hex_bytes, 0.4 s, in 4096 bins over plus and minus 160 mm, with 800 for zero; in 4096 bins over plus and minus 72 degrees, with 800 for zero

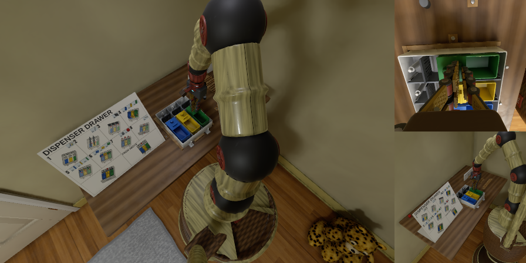R -7 766 568, -4 100 -4, 66 0 -75, 5. Base. Camera 860, 0 87 49, 100 0 0

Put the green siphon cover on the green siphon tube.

7D47F683580283F801FFF800800800
